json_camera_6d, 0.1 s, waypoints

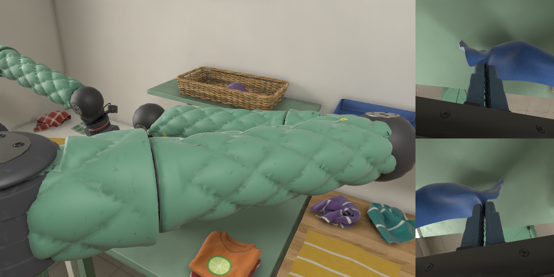R -146 106 911, -2 72 69, 86 37 -36, 5. L -296 62 986, 21 79 57, 85 14 -51, 4. Base. Camera 1558, 3 -89 -46
{"right": {"position": [-0.146, 0.106, 0.911], "rotation": [0.513, -0.588, 0.626, 0.858, 0.366, -0.360], "gripper": 0.005}, "left": {"position": [-0.296, 0.062, 0.986], "rotation": [0.482, -0.594, 0.645, 0.850, 0.139, -0.507], "gripper": 0.004}, "base": [0.000, 0.000, 0.000]}

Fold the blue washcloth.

{"right": {"position": [-0.147, 0.137, 0.929], "rotation": [0.513, -0.587, 0.626, 0.858, 0.366, -0.360], "gripper": 0.007}, "left": {"position": [-0.296, 0.093, 1.005], "rotation": [0.478, -0.609, 0.632, 0.850, 0.140, -0.508], "gripper": 0.006}, "base": [0.000, 0.000, 0.000]}
